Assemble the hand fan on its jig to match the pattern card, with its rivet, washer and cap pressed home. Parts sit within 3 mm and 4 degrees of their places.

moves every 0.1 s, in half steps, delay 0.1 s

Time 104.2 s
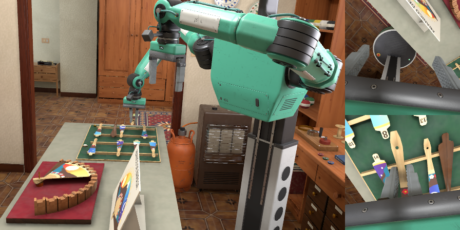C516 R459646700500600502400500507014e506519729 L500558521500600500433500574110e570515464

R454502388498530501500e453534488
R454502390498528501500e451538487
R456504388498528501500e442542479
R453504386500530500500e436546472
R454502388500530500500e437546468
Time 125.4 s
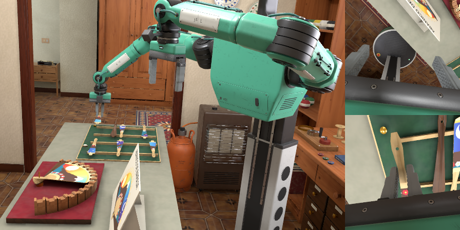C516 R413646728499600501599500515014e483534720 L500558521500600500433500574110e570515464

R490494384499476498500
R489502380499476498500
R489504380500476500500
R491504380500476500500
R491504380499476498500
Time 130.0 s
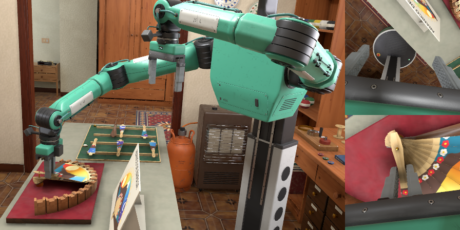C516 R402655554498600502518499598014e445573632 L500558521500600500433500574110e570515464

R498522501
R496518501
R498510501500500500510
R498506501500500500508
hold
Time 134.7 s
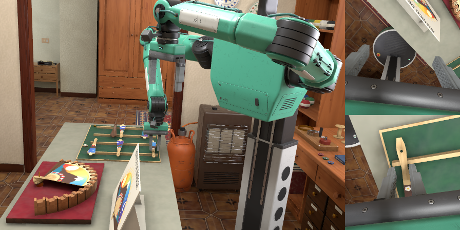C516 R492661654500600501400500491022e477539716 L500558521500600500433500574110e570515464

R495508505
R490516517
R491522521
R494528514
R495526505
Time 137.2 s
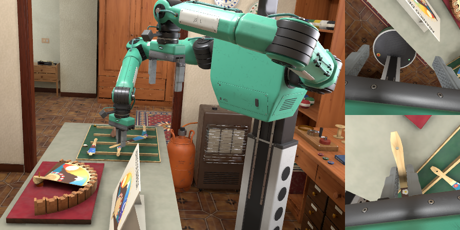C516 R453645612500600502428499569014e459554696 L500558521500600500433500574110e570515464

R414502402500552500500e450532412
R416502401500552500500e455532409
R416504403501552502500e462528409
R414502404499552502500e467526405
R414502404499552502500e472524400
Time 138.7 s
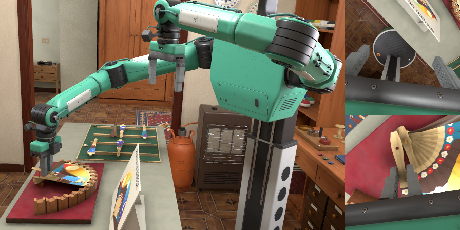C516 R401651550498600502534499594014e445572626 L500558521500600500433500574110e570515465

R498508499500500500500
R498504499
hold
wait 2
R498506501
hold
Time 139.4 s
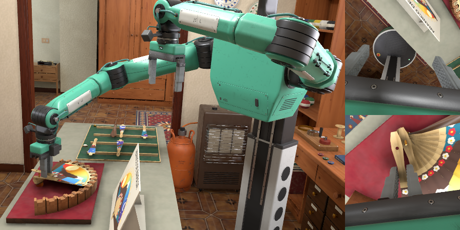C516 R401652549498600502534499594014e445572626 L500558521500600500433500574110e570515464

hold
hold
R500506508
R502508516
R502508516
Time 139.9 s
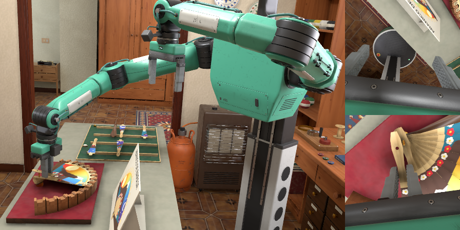C516 R401653551498600502534499594014e445572628 L500558521500600500433500574110e570515464

R499508511
R497510505
R498512501
R498512499
R496514499
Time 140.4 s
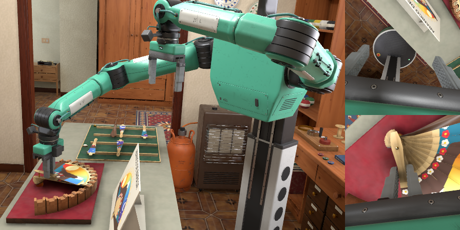C516 R402654553498600502534499594014e445573630 L500558521500600500433500574110e570515464

hold
hold
hold
R498512501
R498518501
R498516501
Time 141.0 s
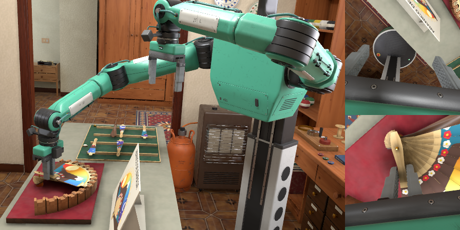C516 R402656553498600502534499594014e445574629 L500558521500600500433500574110e570515464

R498508501499500498510
R498506501500500500508
hold
hold
R496504499
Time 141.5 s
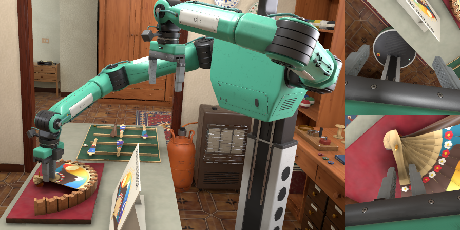C516 R402657553498600502534499594022e445574629 L500558521500600500433500574110e570515464

R496492499
R497476503
R499460513499504498500
R501454527499508498500
R504470557500514500500
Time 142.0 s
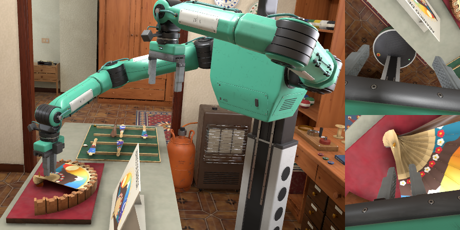C516 R402648556498600502537499593022e444570635 L500558521500600500433500574110e570515464

R509494589499522498500
R509504612499528498500
R511504620499532498500
R514504623499532498500
R514504623499532498500
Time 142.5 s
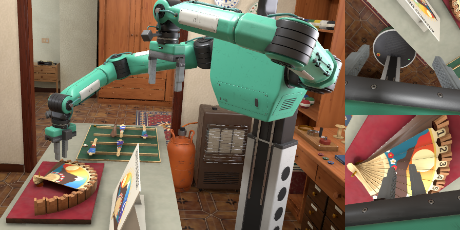C516 R406647586499600501560500580022e446566664 L500558521500600500433500574110e570515464

R514506621499532498500
R512504623499532498500
R512504623499532498500
R512504623499532498500
R512504621499532498500
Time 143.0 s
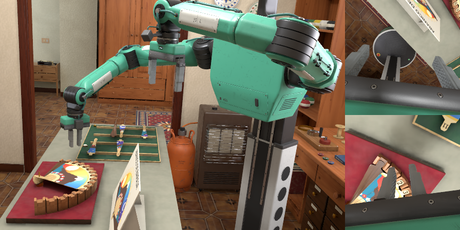C516 R410647620499600501582500558022e456557691 L500558521500600500433500574110e570515464

R512504623499532498500
R512504621500532500500
R512504623502532499500
R512506621501530498500
R512506623499532498500
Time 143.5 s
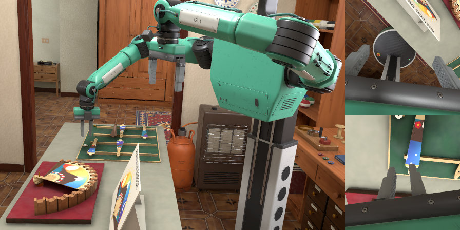C516 R415647654500600501595500530022e470545709 L500558521500600500433500574110e570515464

R510512616499530498500
R508524602499526498500
R506548571500520500500
R502568543500512500500
R499564519
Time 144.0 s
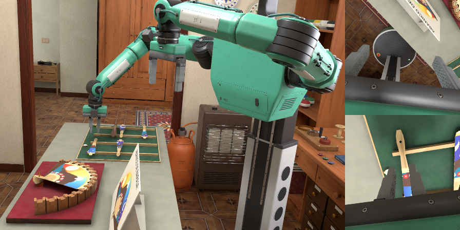C516 R418656677500600500600500509022e474540713 L500558521500600500433500574110e570515464

R497544505
R498522501
hold
hold
hold
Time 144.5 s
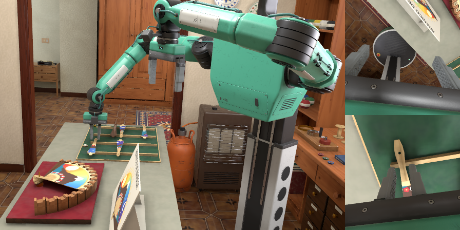C516 R418662678500600500600500509022e473542712 L500558521500600500433500574110e570515464

R499512488
R500522477
R499528482
R498530492
R498520499
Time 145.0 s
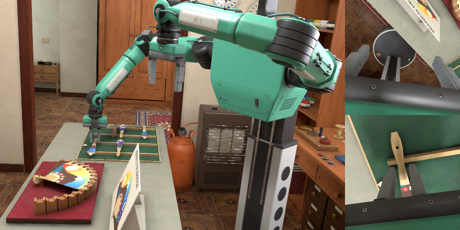C516 R418667675501600500600499509022e470545710 L500558521500600500433500574110e570515464

R498508499500500500477
hold
hold
R496504501
hold
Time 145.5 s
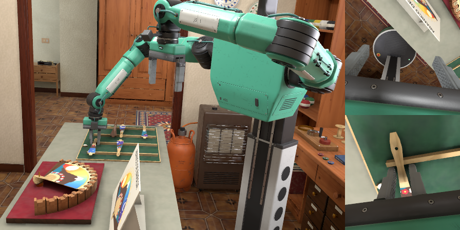C516 R418667675500600500600500509015e470546710 L500558521500600500433500574110e570515464

hold
R498502501
R498490501
R496474499
R496448499
R497424497500498500500e534460532
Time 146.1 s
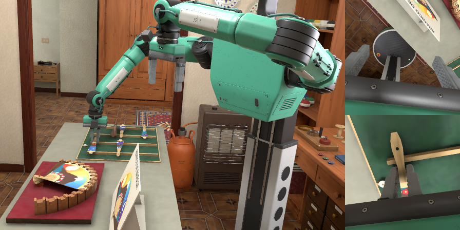C516 R418663674500600500600500509014e472542712 L500558521500600500433500574110e570515464

R495420476500494500500e530468527
R492434450499490498500e514488513
R485460419501482498500
R481488397502476499500
R478500386500476500500
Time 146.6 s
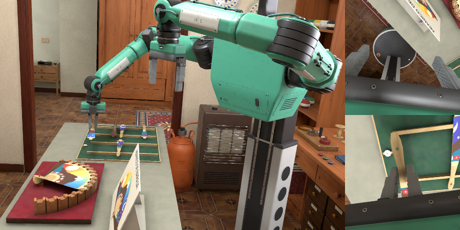C516 R416645660500600501598499520014e472542711 L500558521500600500433500574110e570515464

R479502383500476500500
R481502383500474500500
R481504383500474500500
R479504381500474500500
R477504384501474502500
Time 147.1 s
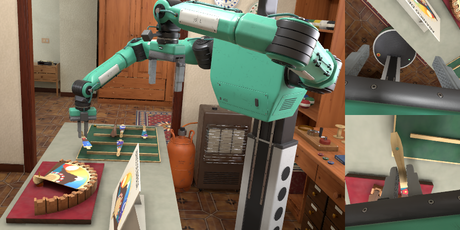C516 R411645628500600501590499543014e458555695 L500558521500600500433500574110e570515464

R479504381501474502500e457530421
R481502381500474500500
R481502383500474500500
R479504383500474500500
R479504383501474502500
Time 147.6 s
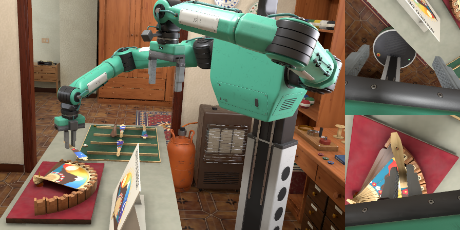C516 R406645595500600502577499564014e447564669 L500558521500600500433500574110e570515464

R479504383501476502500
R479504383500476500500
R479502383500474500500
R481504389501476502500
R482508401499478502500
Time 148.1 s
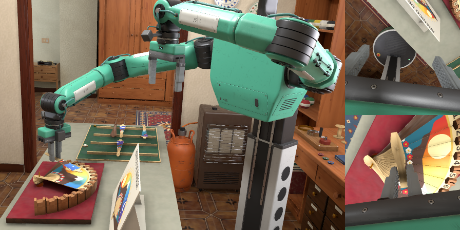C516 R402645562499600502559498581014e443569638 L500558521500600500433500574110e570515464

R486520429499484502500
R490534459500492500500
R493538481500496500500
R495534495
R496522501
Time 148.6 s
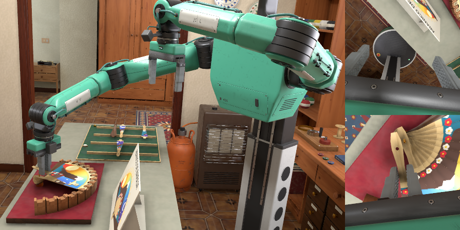C516 R399651548499600503550499587014e446573624 L500558521500600500433500574110e570515465

R498510501
hold
hold
R500504508
R504506515
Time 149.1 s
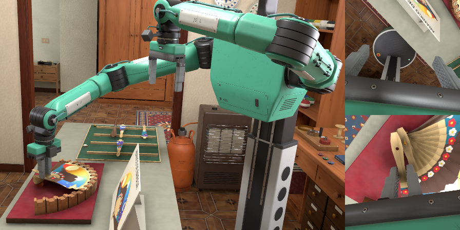C516 R400652548498600502550499587014e446573625 L500558521500600500433500574110e570515465

R504506513
R500506508
R499508502
R498512501
R498514501
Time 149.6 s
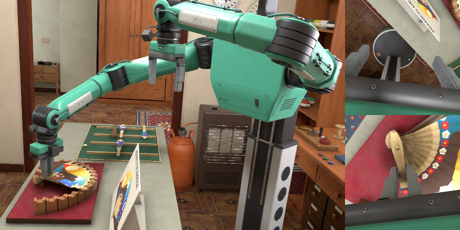C516 R401653551498600502550499587014e445574627 L500558521500600500433500574110e570515464

R498514501
R498510501
hold
hold
R498512499
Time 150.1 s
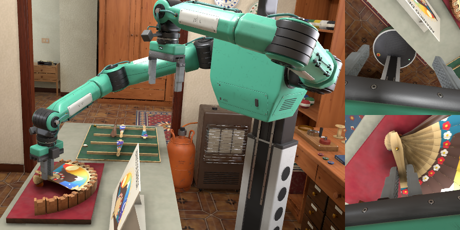C516 R401655551498600502550499587014e446574627 L500558521500600500433500574110e570515465

R498516499
R498512501
R498508501499500498510
R498506501499500498508
hold
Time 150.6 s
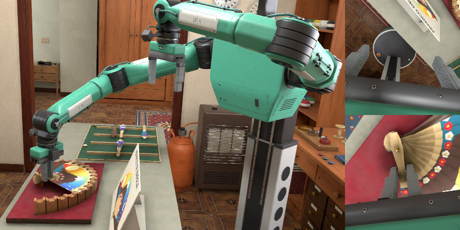C516 R401656551499600502550499587024e446575627 L500558521500600500433500574110e570515465

R496504499
R496502499
R496490499
R496476501
R501462512500496500500
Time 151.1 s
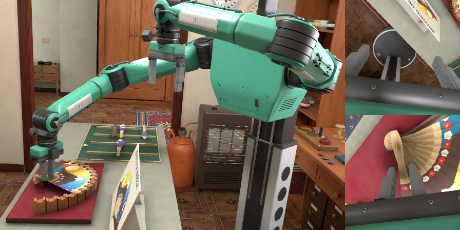C516 R401653551499600502550499587022e445574628 L500558521500600500433500574110e570515465

R506458529500488500500e486468546
R513472559500478500500
R521492588499466498500
R527504609501458498500
R529506617501456498500
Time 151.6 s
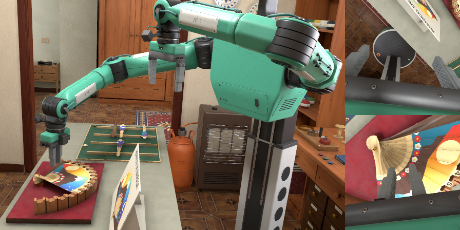C516 R406647570498600502527499596022e444568650 L500558521500600500433500574110e570515465

R530506620501454498500
R530506620499452498500
R529504618499452498500
R531504618501454498500
R529504618501454498500
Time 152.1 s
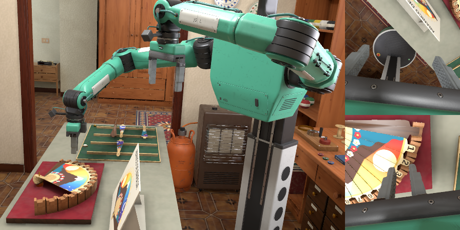C516 R415647603499600502482498598022e451560681 L500558521500600500433500574110e570515464

R529506618501454498500
R529506618499454498500
R530504620499454498500
R529504618501456498500
R529504618501454498500
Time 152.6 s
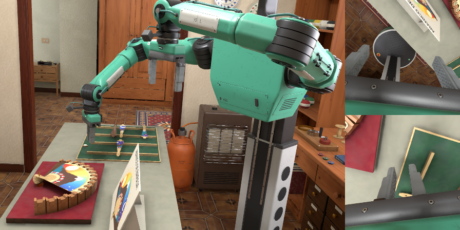C516 R424647636499600502442498581022e466548705 L500558521500600500433500574110e570515464

R529504617500454500500
R529504618500454500500
R529504617499454498500e565448552
R529504618499454498500
R529504617500454500500
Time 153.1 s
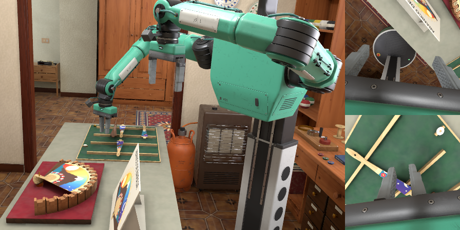C516 R434647669500600501412499548022e482534720 L500558521500600500433500574110e570515464

R530504620502452499500
R528502619502454499500
R527504617499454498500e559462525
R525512611499456498500e552472521
R524524599500462500500e537480514
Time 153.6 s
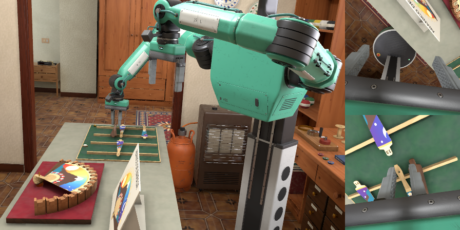C516 R443648701500600501400500506022e496524726 L500558521500600500433500574110e570515464

R516548572502472499500e507500504
R508566541502482499500
R501560518
R498542507
R498522501
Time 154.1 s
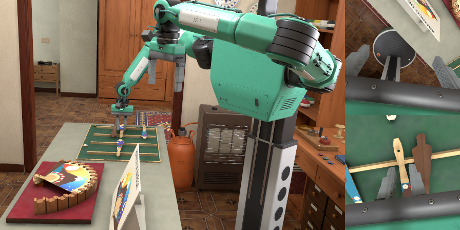C516 R445660712500600501400500491022e492528725 L500558521500600500433500574110e570515464

hold
hold
hold
R498514513
R499524525
